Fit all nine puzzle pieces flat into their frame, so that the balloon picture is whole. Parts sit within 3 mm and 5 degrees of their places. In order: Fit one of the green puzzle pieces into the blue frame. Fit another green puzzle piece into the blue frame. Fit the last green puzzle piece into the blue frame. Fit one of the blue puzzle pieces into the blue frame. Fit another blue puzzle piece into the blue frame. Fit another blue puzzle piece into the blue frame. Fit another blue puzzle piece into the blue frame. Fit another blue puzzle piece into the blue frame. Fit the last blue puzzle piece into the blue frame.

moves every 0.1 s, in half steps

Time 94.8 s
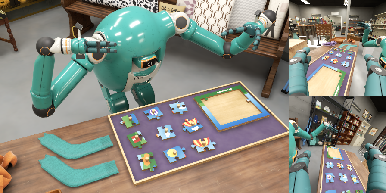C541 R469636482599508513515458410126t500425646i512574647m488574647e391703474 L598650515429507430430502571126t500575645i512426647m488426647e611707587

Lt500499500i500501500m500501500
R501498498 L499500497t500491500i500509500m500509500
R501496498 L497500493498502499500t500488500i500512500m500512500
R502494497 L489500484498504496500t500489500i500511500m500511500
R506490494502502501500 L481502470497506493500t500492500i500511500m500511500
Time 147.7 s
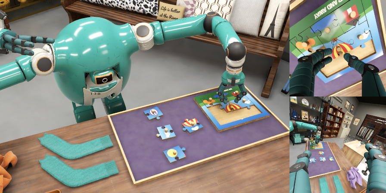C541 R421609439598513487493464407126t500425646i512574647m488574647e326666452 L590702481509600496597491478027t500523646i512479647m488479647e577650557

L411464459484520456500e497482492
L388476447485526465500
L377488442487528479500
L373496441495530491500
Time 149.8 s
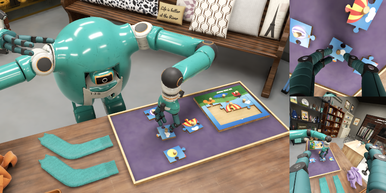C541 R421609439598513487493464407126t500425646i512574647m488574647e326666452 L520703446496600503570505429026t500522646i512479647m488479647e563658505

L502508496t500495500i500505500m500505500
L504518495t500495500i500505500m500505500
L504524495t500495500i500505500m500505500
L501526498t500495500i500505500m500505500
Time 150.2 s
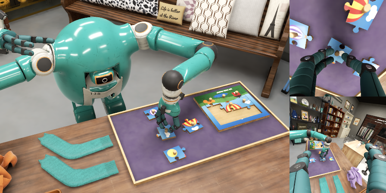C541 R421609439598513487493464407126t500425646i512574647m488574647e326666452 L521706445496600503570505429016t500517646i512484647m488484647e563660505

L500520500t500495500i500505500m500505500
L500512500t500495500i500506500m500506500
L500506500t500495500i500506500m500506500
Lt500495500i500506500m500506500
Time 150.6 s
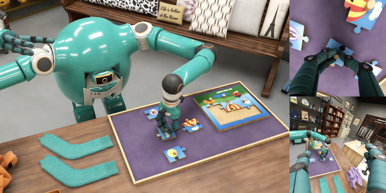C541 R421609439598513487493464407126t500425646i512574647m488574647e326666452 L521710445496600503570505429005t500512646i512490647m488490647e563661505

L500500500t500499499i500501499m500501499
Lt500495498i500503498m500503498
Lt500495497
Li500504499m500504499
L500492500t500495498i500504499m500504499
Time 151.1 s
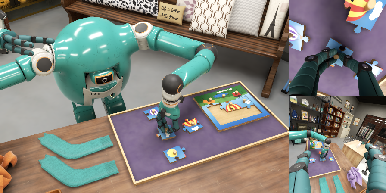C541 R421609439598513487493464407126t500425646i512574647m488574647e326666452 L521710445496600503570505429003t500510645i512491647m488491647e563661505

L500480500499502497500
L510466507489510491500
L523454517479520482500
L556450537477544468500
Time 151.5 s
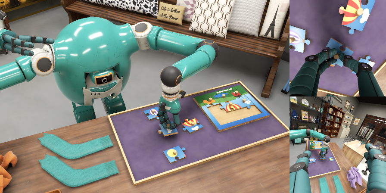C541 R421609439598513487493464407126t500425646i512574647m488574647e326666452 L523703447503600495565495424002t500510645i512491647m488491647e565657509

L589452556480572455500
L613464566495588450500
L620480569514592454500
L616494563530586471500e525474604
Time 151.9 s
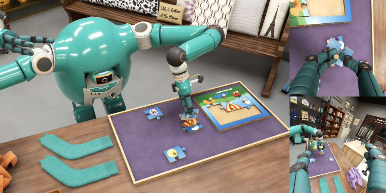C541 R421609439598513487493464407126t500425646i512574647m488574647e326666452 L546695459528594481506478403002t500510645i512491647m488491647e574651530

L606504557540578493500
L600510550544574508500
L597518548540574519500
L588524544534568528500
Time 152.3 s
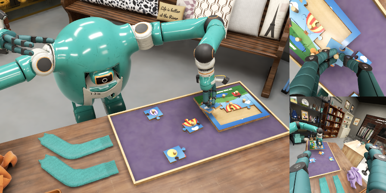C541 R421609439598513487493464407126t500425646i512574647m488574647e326666452 L568697471517598496452505413002t500510645i512491647m488491647e576648546

L559528530522546525500
L531528513513524516500
L510522502
L502516501501502503500
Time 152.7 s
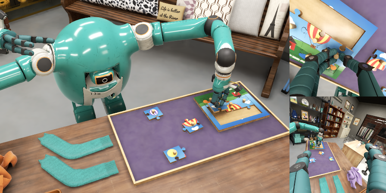C541 R421609439598513487493464407126t500425646i512574647m488574647e326666452 L576703476504600504433506426002t500510645i512491647m488491647e577650547

hold
L500502500
hold
hold
hold
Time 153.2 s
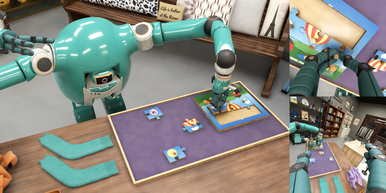C541 R421609439598513487493464407126t500425646i512574647m488574647e326666452 L576704476503600504433505426002t500510645i512491647m488491647e577651548

L499502502498496499500
L499504502498494499500
L500508500
L498510499
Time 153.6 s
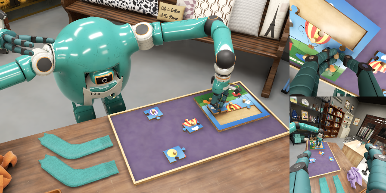C541 R421609439598513487493464407126t500425646i512574647m488574647e326666452 L576705476503600503435505424002t500510645i512491647m488491647e577651548

L500510500
L500510500
L500510500
L500510500
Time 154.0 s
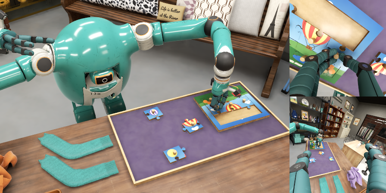C541 R421609439598513487493464407126t500425646i512574647m488574647e326666452 L576707476504600503435505424002t500510645i512491647m488491647e577651548

L500510500
hold
hold
L500500500
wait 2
Lt500498499i500502499m500502499
Lt500501500i500501500m500501500
Lt500502500i500498500m500498500
Lt500503500i500497500m500497500
Lt500504500i500495500m500495500
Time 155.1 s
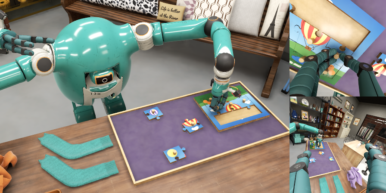C541 R421609439598513487493464407126t500425646i512574647m488574647e326666452 L576708476504600503435505424006t500512645i512489647m488490647e577652548

Lt500507500i500491500m500491500
Lt500511500i500490500m500489500
Lt500510500i500493500m500492500
Lt500509500m500496500
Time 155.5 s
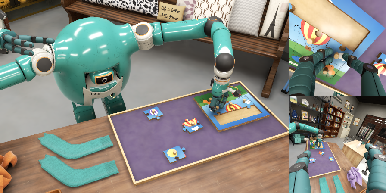C541 R421609439598513487493464407126t500425646i512574647m488574647e326666452 L576708476503600503435505424025t500522645i512480647m488480647e577652548

hold
L500496500
L500488500501500498500
L494476499497496492500t500498501
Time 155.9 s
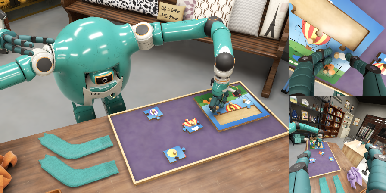C541 R421609439598513487493464407126t500425646i512574647m488574647e326666452 L576707476504600504435505424031t500527645i512479647m488479647e577651548

L480466500490488478500t500496501
L458460501480474470500t500496500
L428462500471454470500
L407468499466440477500
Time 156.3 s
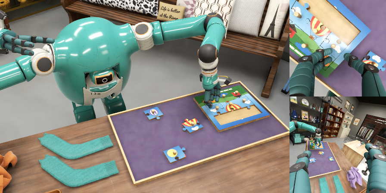C541 R421609439598513487493464407126t500425646i512574647m488574647e326666452 L570700476520598495448506415027t500523646i512479647m488479647e576648550

L395480496463432490500t500499500e496490468
L391490496462428503500
L384494496466424518500
L380498496471420531500
